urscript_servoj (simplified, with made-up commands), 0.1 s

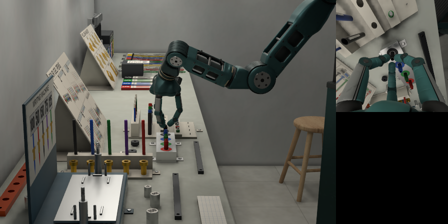R joints -68 30 84 -35 -93 -125, 322 426 77, 0 0 -100, -100 -8 0, 13, tips 0 -15 152, 13 7 152, -13 8 153. Torso joints 676. Base. Camera -1227 1226 564, 86 -45 -25, -46 -89 1
servoj([-1.1847, 0.5220, 1.4700, -0.6150, -1.6222, -2.1833])
rq_move(232)
set_thumb([0.000, -0.015, 0.152])
set_index([0.013, 0.007, 0.152])
set_middle([-0.013, 0.008, 0.153])
set_torso([0.676])
set_base([0.000, 0.000, 0.0000])

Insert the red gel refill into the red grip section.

servoj([-1.1849, 0.5261, 1.4800, -0.6156, -1.6336, -2.1911])
rq_move(231)
set_index([0.012, 0.007, 0.152])
set_middle([-0.014, 0.008, 0.153])
